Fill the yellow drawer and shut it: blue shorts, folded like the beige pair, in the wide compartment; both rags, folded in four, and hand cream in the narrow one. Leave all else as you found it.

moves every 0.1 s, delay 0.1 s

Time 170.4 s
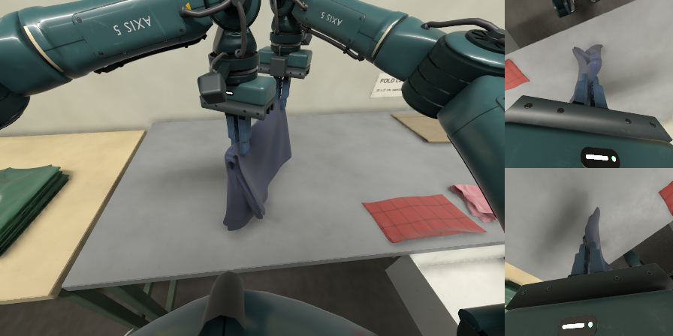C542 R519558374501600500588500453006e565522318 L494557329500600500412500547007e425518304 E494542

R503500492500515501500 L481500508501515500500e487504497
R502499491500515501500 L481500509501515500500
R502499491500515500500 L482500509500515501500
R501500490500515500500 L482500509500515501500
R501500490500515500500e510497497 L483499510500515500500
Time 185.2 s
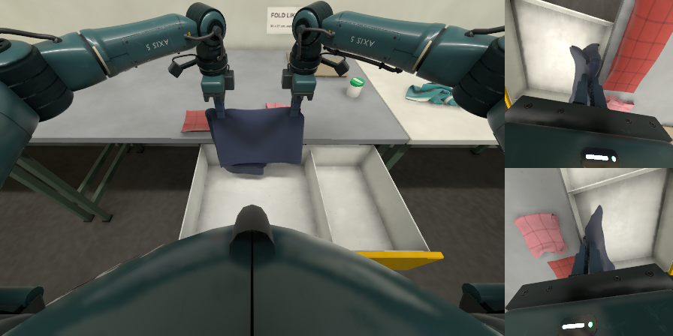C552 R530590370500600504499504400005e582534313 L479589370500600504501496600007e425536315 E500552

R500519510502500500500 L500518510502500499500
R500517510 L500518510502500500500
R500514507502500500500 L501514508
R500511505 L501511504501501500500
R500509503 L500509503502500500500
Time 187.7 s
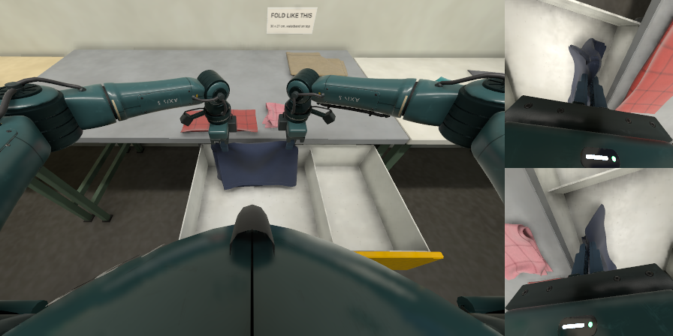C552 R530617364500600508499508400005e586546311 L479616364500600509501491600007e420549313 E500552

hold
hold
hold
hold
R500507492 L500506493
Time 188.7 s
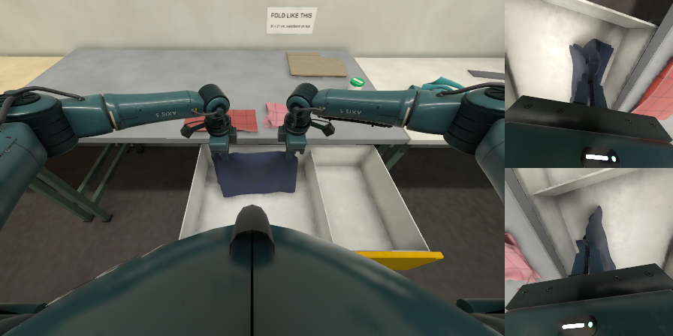C552 R530624357500600509499509400005e589549310 L479622358500600509501491600007e417552312 E500552

R499514480 L500515479
R500515479 L500515479
R500515481 L500515480
R500516481 L500514481
R500515481 L500514481e496504497
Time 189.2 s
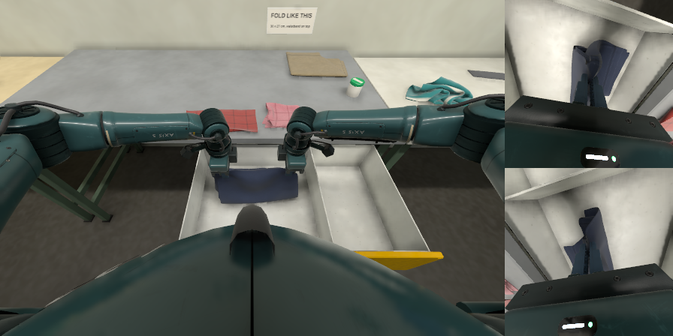C552 R530632347500600509499509400005e592551308 L479631347500600509501491600007e414556309 E500552

R500514482 L500514481499500499500e496504497
R500515482 L500514482
R500515481 L500515481
R500514482 L500514481
R500515482 L500514481
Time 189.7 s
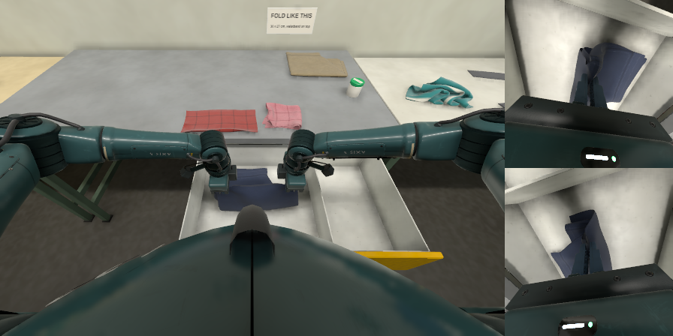C552 R530641336500600509499509400005e594556306 L479639336500600509501491600007e411560307 E500552

R500515483 L500514483
R500514484 L500513485
R500513486 L500513485
R500513486 L500512485
R500513486 L500512485
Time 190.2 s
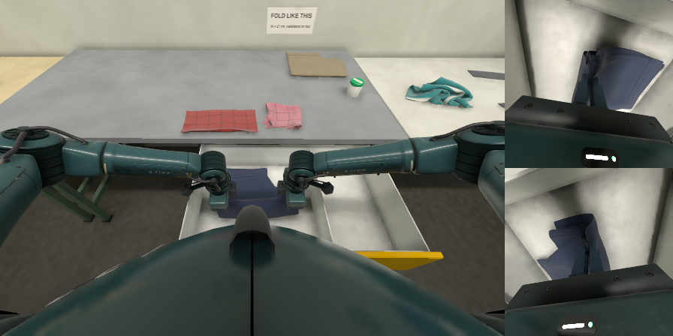C552 R530649327500600509499509400005e595561304 L479647328500600509501491600007e411564305 E500552

R500513485 L500512486
R499513485 L500513485
R499512486 L500513485
R500512487 L500512487
R500511489 L500510488
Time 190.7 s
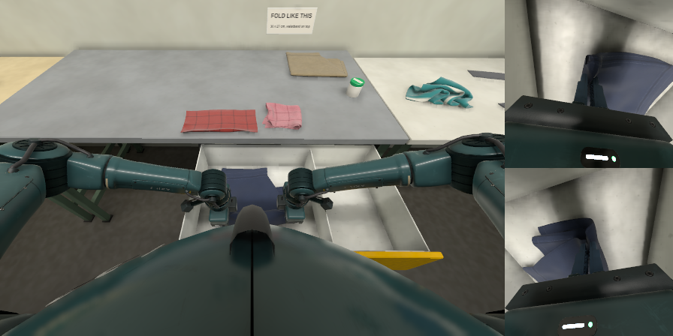C552 R530655320500600508499508400005e595565303 L478653321500600509501491600007e410568304 E500552

R500510489 L501509489
R500509489 L500509489
R500508490 L500509490
R500507492 L500507492
R500504496 L500504495
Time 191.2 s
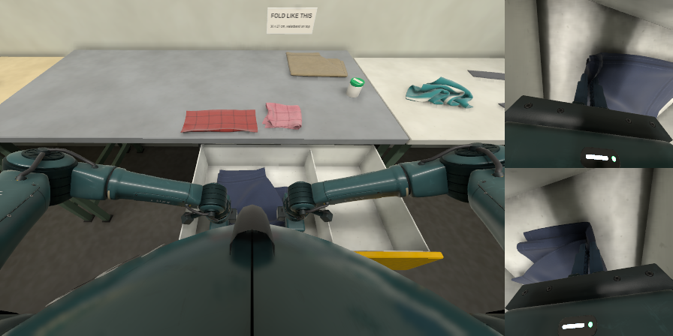C552 R530660314500600509499509400005e595568301 L479658315500600509501491600007e411572302 E500552

L500501498
hold
hold
R500500500500500500540 L500500500500500500540
R500500500500500500540 L500500500500500500540
R500500500500500500540 L500500500500500500540
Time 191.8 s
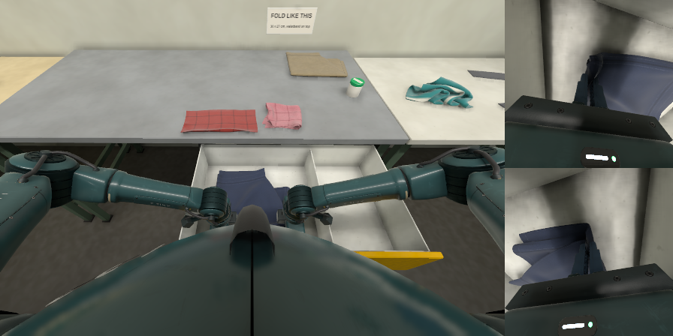C552 R530661313500600509499509400010e595569301 L479659314500600509501491600008e411572301 E500552

R500500500500500500538 L500500500500500500538
hold
hold
hold
hold
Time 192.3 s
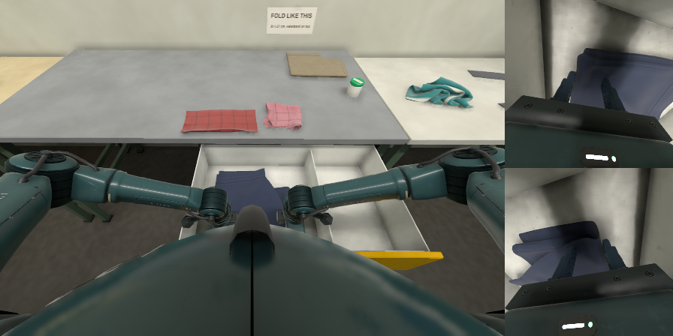C552 R530661313500600509499509400054e595569301 L479660314500600509501491600053e411572301 E500552

R500496500 L500495500
R500489500 L500488500
R500482500e503488504 L500482501e497488505
R500480500 L500481501
R501479501 L498479502
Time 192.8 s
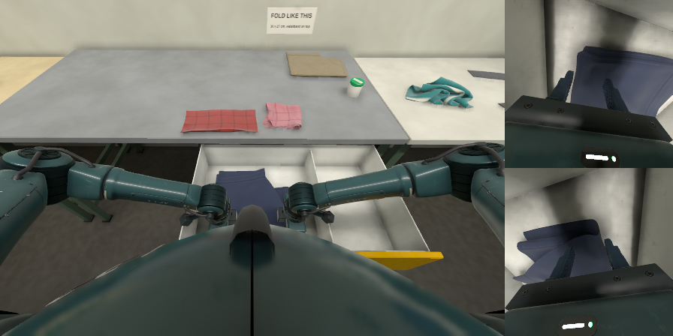C552 R530657313500600509499509400056e596566301 L479655314500600509501491600056e410570302 E500552

R502476503 L496476503
R503473505 L495474505
R504473505 L495473506
R504473505 L495473506
R504472505 L494473505
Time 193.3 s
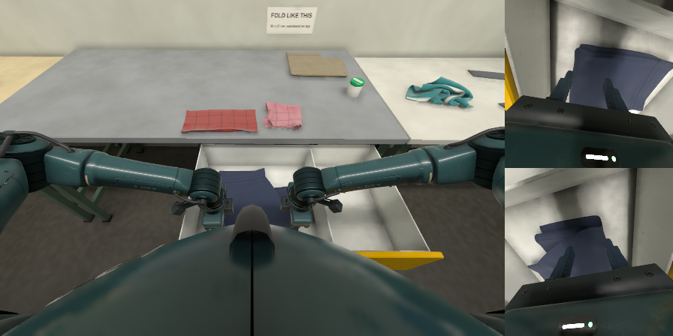C552 R531643315500600509499509400056e600559302 L477642316500600509500491600056e406562303 E500552

R509471508501500500494 L492472510501500500494
R517471511502500500500 L490472517502500501500
R523470513502500500500 L488472522503500501500
R525469514503500500500e520477486 L487472524503500500500
R526469515503500499500 L486472524503500500500
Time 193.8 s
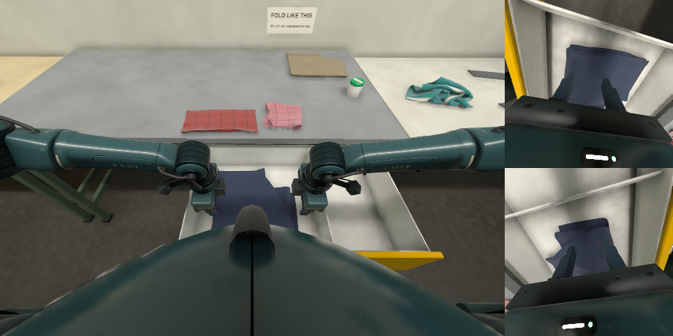C552 R538628320500599511500511401050e608549298 L472627322500599511501489599050e400553303 E500552

R525470515503500499500 L487472524503500500500
R525470515503500500500 L487471524503500500500
R525469514503500500500 L487471525503500500500
R525473512 L488474523503500500500
R526477511502500500500 L490477522e498486499
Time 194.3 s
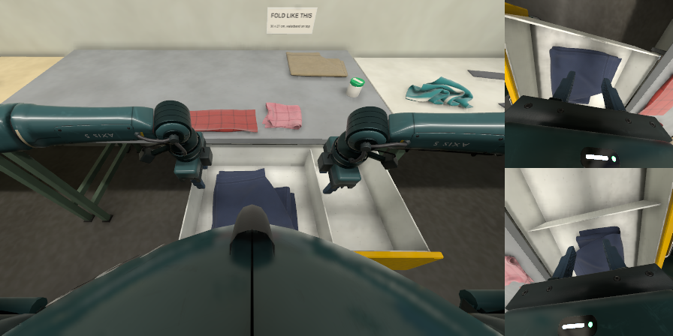C552 R551612327500599517500517401050e618540288 L465611335501599516501484599050e395545300 E500552

R527480509 L492481520502500501500e499488500
R528481507502500500500 L493481520e500489501
R528480507 L492481520502500500500
R527480508501501499500 L492481520502500500500
R521485506501501499500 L494485516
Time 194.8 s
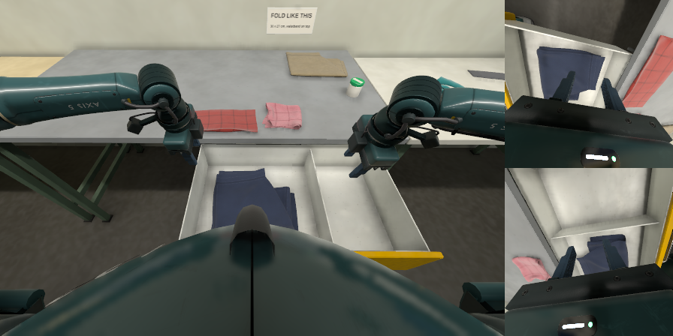C552 R566600332500598520500520402050e626536277 L461600346500598520501480598050e394539299 E500552

R510494503501500500500 L497493508
R503499501
hold
hold
hold
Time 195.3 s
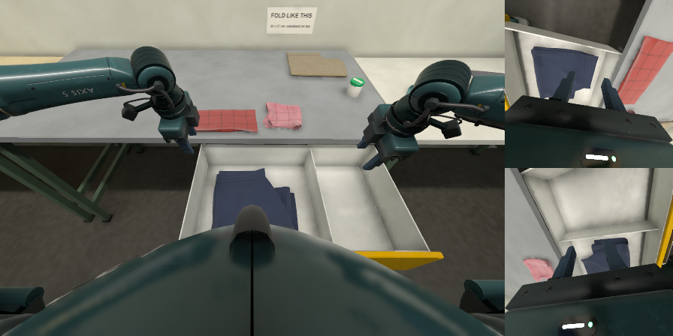C552 R571596334500598521499521402050e628535273 L459596350500598521501479598050e394537299 E500552

hold
L500501499
hold
L500501500
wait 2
B500500499
B500500490
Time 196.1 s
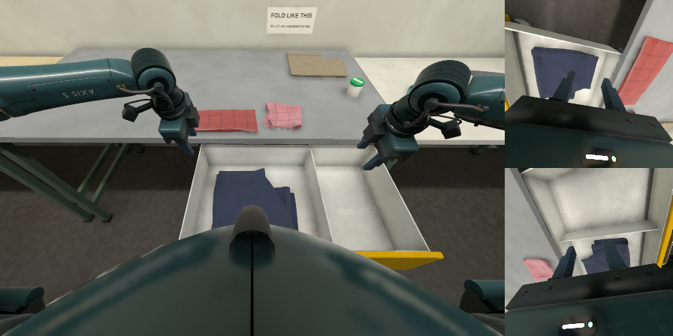C552 R571596334500598521499521402050e628535273 L459596350500598521501479598050e394537299 E500552

B500500474
B500500456
B500500443
B500500436
B500500437
